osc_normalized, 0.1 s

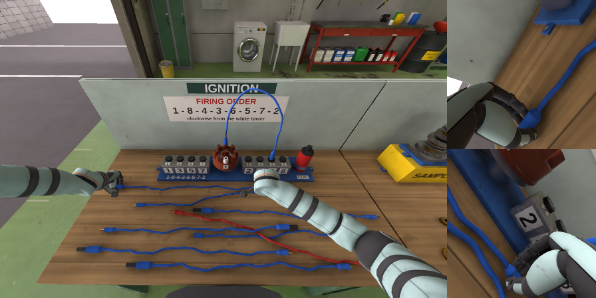R 516 -153 14, 1 -20 -98, 100 0 1, 12, tips 13 25 104, 18 49 106, 3 50 105. L 516 444 14, 1 19 -98, -100 1 -1, 15, tips 12 -26 105, 18 -53 106, 3 -54 105. Base. Head 0 38. Camera 135 1 611, 71 0 -70, 0 -100 0

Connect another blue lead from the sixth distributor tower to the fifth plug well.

[-0.004, 0.003, 0.040, 0.055, -0.013, -0.014, 1.00, 0.001, 0.011, -0.008, 0.000, -0.007, -0.010, 0.000, 0.000, 0.000, -0.004, -0.008, 0.035, -0.043, -0.014, 0.028, 1.00, 0.000, -0.034, -0.014, -0.006, 0.021, -0.008, 0.000, 0.013, -0.007, 0.000, 0.000, 0.000, 0.000, 0.000]
